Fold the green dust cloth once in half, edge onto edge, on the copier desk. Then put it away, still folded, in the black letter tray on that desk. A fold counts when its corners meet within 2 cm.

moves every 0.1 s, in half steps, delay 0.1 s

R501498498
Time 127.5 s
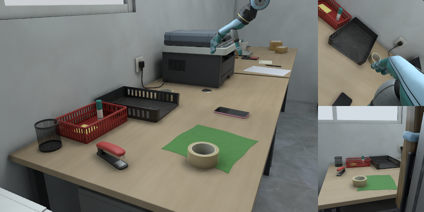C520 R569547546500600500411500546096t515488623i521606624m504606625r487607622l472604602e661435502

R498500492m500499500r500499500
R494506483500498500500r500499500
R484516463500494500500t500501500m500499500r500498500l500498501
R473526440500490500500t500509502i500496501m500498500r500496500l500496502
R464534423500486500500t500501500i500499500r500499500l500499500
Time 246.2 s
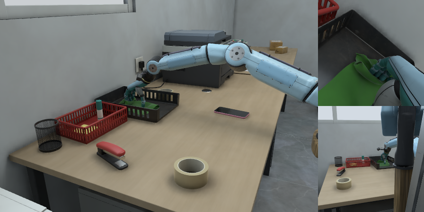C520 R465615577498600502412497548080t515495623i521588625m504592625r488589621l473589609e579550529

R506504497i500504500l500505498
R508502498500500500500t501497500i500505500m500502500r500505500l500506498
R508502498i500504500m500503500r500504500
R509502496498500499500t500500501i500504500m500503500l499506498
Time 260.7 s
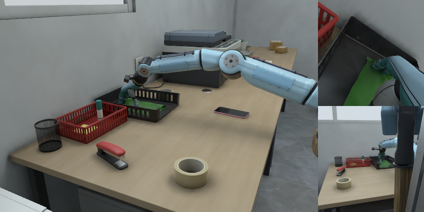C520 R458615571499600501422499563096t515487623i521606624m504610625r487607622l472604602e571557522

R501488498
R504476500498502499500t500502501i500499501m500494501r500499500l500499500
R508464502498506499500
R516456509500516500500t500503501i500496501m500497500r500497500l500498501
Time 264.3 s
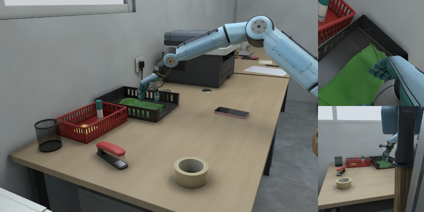C520 R483605565500600501410500544070t515505625i521589625m503589625r488590621l472592608e598526530

Rt527513500i501512498m500509501r500503500
Rt550541489i503534488m500527500r499516499l498505498
Rt553565471i504542480m500548489r497530494l494516492
Rt525577456i504534480m501551478r495546480l490526483
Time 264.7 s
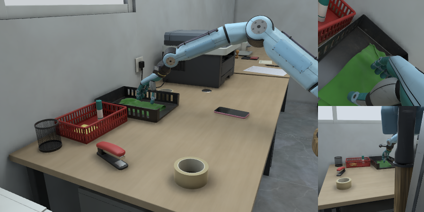C520 R483605565500600501410500544064t564539616i523620616m503617625r487606621l470597606e598526530

Rt490566457i503519487m501535479r496537479l490525480
Rt486537474i502509492
Rt488515490i501505495m500500499r500502498l498506493
Rt496498504i501496503m500475517r500492507l499503496
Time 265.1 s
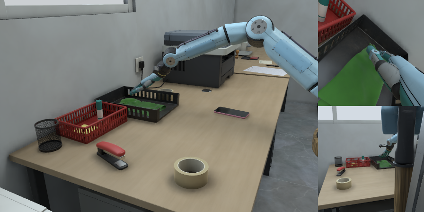C520 R483605565500600501410500544029t561602574i527640601m504650605r483642601l461619590e598526530

Rt492490513i502484513m500426518r503450521l501484510
Rt485483517i502478517m501397481r506407497l509440511
Rt477482515i501476515m501418445r507409457l516419480
Rt479488508r504446442l514439455
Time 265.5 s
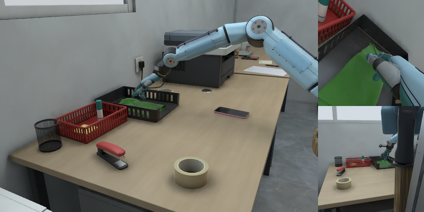C520 R483605565500600501410500544000t545587592i529619617m505545596r489550603l469560601e598526530

Rt488494503i500491504l509476457
Rt496497499l504498481
Rt500497500m500501495r500500494l501500495
R505498496500498500500t500497501r500501495l500501496
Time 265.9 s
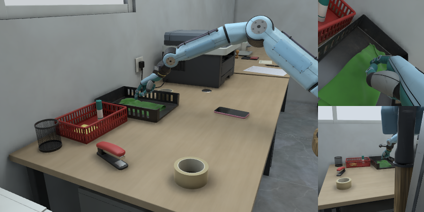C520 R483605565500600501410500544000t533580594i529610621m505540566r490537562l478537557e598526530

R513500486500494500500t500498501
R524502470500486500500t500499500
R541506450500476500500
R558510432500466500500
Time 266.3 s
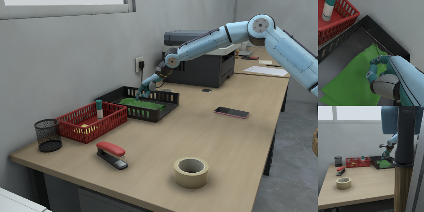C520 R487606561500600501408500539000t533578594i529610621m505541564r490537559l478538555e601523531

R570512416500458500500
R572518417500458500500
R560520429500464500500
R542526448498474499500
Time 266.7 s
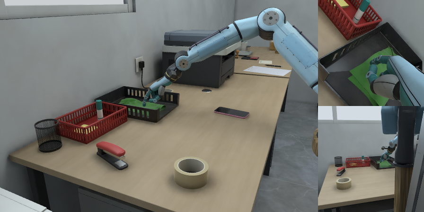C520 R497609549500600501402500518000t533578594i529610621m505541564r490537559l478538555e611518533

R525530468
R514528485
R505518491
R502508497
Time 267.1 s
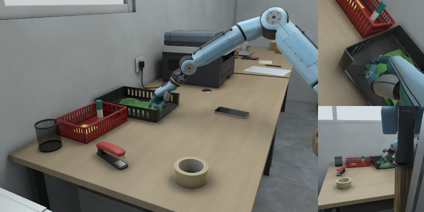C520 R500614545500600500401500511000t533578594i529610621m505541564r490537559l478538555e612519535

Re502506508
hold
hold
hold
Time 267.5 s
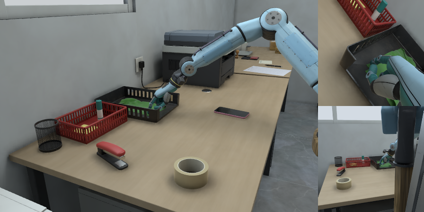C520 R500614545500600500401500511000t533578594i529610621m505541564r490537559l478538555e613520535

hold
R500500500
R500502500
R500506500
R501506498
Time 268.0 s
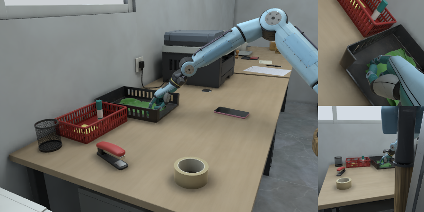C520 R500615545500600500401500511000t533578594i529610621m505541564r490537559l478538555e612520536

R501508498
R501508498
R501508498
R501508498
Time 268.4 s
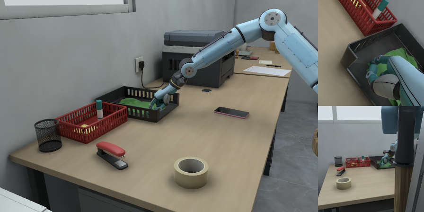C520 R500616545500600500401500511000t533578594i529610621m505541564r490537559l478538555e612520536

R501508498
R501498498
Ri500499501
hold
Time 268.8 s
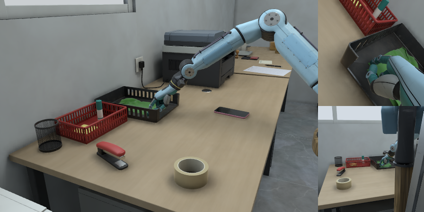C520 R500617545499600500401499511000t533578594i529611621m505541564r490537559l478538555e612520536

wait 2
Ri500498501
hold
R503498499500500500500
R506498501
R508498502
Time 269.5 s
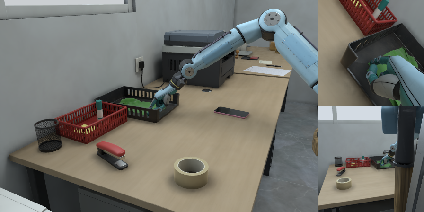C520 R500617545499600500401499511000t533578594i529610622m505541564r490537559l478538555e612520536

R511498504i500498500
R511498504
R511498504
R508498502
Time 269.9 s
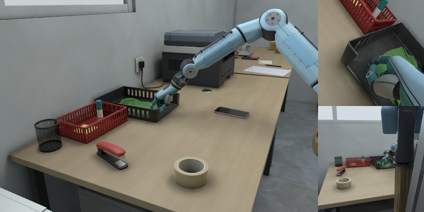C520 R502617546499600500401499511000t533578594i529609621m505541564r490537559l478538555e613520536

hold
hold
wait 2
R502490501
R502480501i500500501
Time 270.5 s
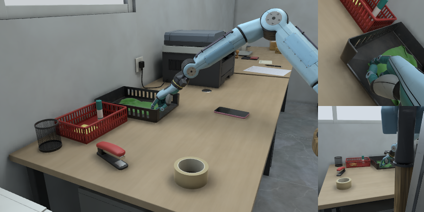C520 R502616546500600500401500511000t533578594i529609621m505541564r490537559l478538555e614520536

R501462498
R501450498i500501500
R501450498
R501460498
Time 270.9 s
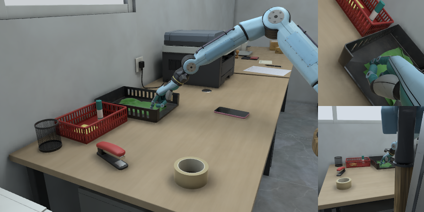C520 R502610546500600500401500511000t533578594i529610622m505541564r490537559l478538555e616518536

R501474498
hold
hold
hold
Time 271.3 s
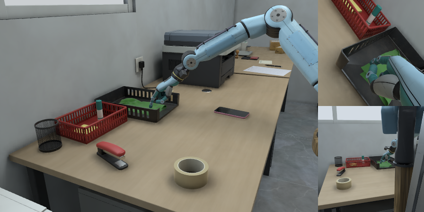C520 R502607546500600500401500511000t533578594i529610622m505541564r490537559l478538555e617517536

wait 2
Rt500493508i498500500
Rt497472524i493498501m500500503r500501501
Rt490435532i492496502m501501506r500500502l501500501
Rt484427523i490495503m501502509r500501505l501501503
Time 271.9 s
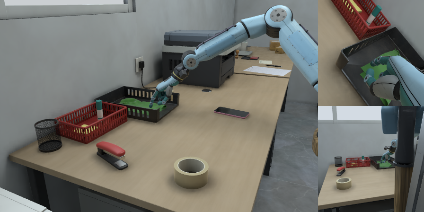C520 R502607546500600500401500511021t528538624i522607623m506541568r490538560l478538555e617517536

Rt486438506i493496502r500501504
Rt490466496i495499500m500502504l501500502
Rt496483496r500501501l500500501
Rr500501501l500500501
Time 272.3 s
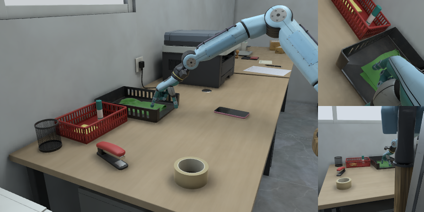C520 R502607546500600500401500511068t516491624i516605624m506543574r490539564l479538558e617517536

Rr500501501
Rr500501502l501501501
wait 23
R500496500500504500500t500501500i500499500
R500496500500510500500t500503501i500497501
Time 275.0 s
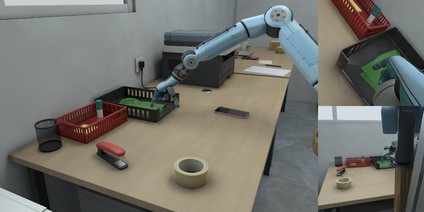C520 R502607547500600500401500512071t515488623i515605623m506543574r490540566l479539559e617517535

R497498501500520500500
R495500501500530500500t500505501i500496502
R494500503500538500500
R494498503502544501500t500502500i500494501
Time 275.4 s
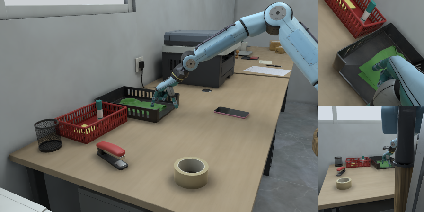C520 R501608547500600500403500526064t516493624i515602625m506543574r490540566l479539559e613513528

R493496505503548499500t499503500
R493494505503550499500t500505501i500496501
R491494507502550501500t500502500i499500500e451480418
R491494507502550501500t500504500i499497500
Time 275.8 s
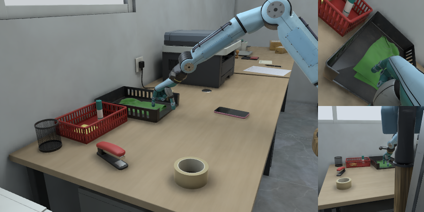C520 R500608548500600500415500553058t515497625i515596626m506543574r490540566l479539559e605508514

R491496507502550501500i500498499
R493496505502550501500t500504500i500497500
R493496505501550498500t500504500i500497500
R493496505503550499500t500504500i500496500
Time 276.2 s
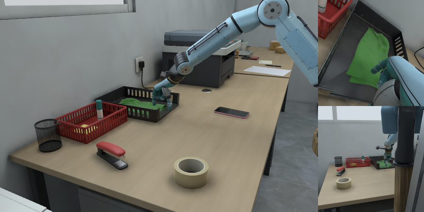C520 R499608549500600500433500575051t515502625i515592626m506543574r490540566l479539559e598507504

R491498504503550499500t500504500
R491498504502550501500t500504500i500496500
R493498505500550500500t500504500i500496500
R493498505500550500500t500505500i500495500
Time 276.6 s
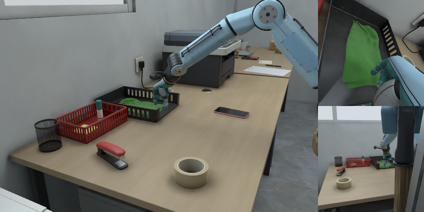C520 R497608550500600500453500588045t515506625i515588626m506543574r490540566l479539559e591510497

R493498505501550498500i500493500e461528484
R491498504501550498500t500505500i500496500
R493498505501550498500t500507500i500496500
R493500505500550500500t500504500i500496500
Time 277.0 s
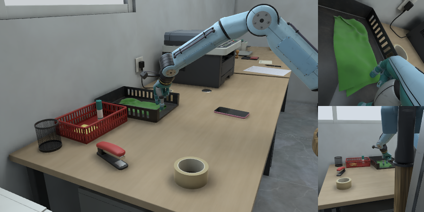C520 R495608551500600500483500599035t515513625i515582626m506543574r490540566l479539559e585514495

R494500503500548500500t500506500i500496500
R494500503502546501500t500503500i500495500
R494504503501540498500t500503500i500495500
R495510504501532498500t500503500i500494500
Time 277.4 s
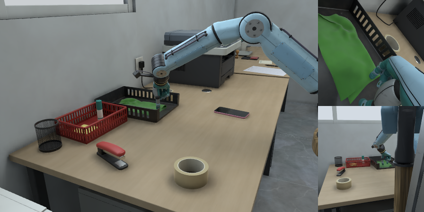C520 R494608552500600500506500600028t515516625i515576626m506543574r490540566l479539559e579520493

R496520502500520500500t500504500
R499524502t500501500
R502518501t500505499i500494499m500500499r500500499
R502510501t500502500i500500499m500501500r500500501
